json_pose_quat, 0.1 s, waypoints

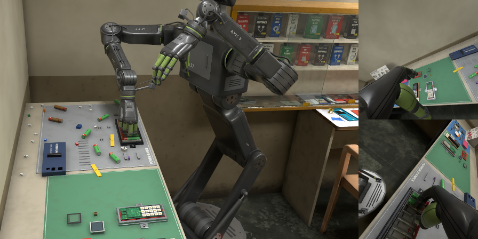R 376 -60 40, -9 -29 -95, 33 90 -30, 15, tips 15 29 124, 23 58 123, 6 60 123, -10 40 65, -21 39 59. L 445 312 411, 0 0 -100, -100 0 0, 96, tips 15 12 123, 21 -106 124, 4 -106 125, -13 -107 122, -28 -104 102. Base. Camera 1131 1315 840, -53 -73 -43, -83 56 7
{"right": {"position": [0.376, -0.060, 0.040], "rotation": [0.021, -0.171, -0.973, 0.151], "gripper": 0.015, "thumb": [0.015, 0.029, 0.124], "index": [0.023, 0.058, 0.123], "middle": [0.006, 0.060, 0.123], "ring": [-0.010, 0.040, 0.065], "little": [-0.021, 0.039, 0.059]}, "left": {"position": [0.445, 0.312, 0.411], "rotation": [0.002, 0.707, -0.707, 0.000], "gripper": 0.096, "thumb": [0.015, 0.012, 0.123], "index": [0.021, -0.106, 0.124], "middle": [0.004, -0.106, 0.125], "ring": [-0.013, -0.107, 0.122], "little": [-0.028, -0.104, 0.102]}, "base": [0.000, 0.000, 0.000]}

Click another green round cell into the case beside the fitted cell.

{"right": {"position": [0.375, -0.065, 0.032], "rotation": [0.025, -0.172, -0.972, 0.156], "gripper": 0.026, "index": [0.025, 0.071, 0.127], "middle": [0.006, 0.070, 0.128], "ring": [-0.010, 0.040, 0.066]}, "left": {"position": [0.446, 0.312, 0.411], "rotation": [0.001, 0.707, -0.707, 0.000]}}
